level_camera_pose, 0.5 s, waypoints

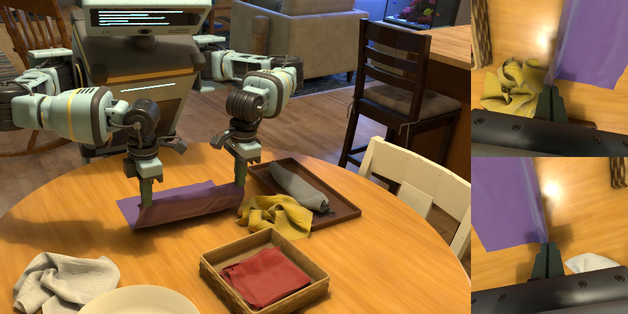R -179 607 915, 1 100 0, 48 -1 -88, 2. L 42 614 1038, 0 100 0, -47 0 88, 2. Base. Camera 717, 2 47 88, 100 -5 0
R455652479501600500548499412002 L510654509500600500453500588002 B500500500

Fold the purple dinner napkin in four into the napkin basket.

R454654480501600499548499412003 L510656511500600500452500588003
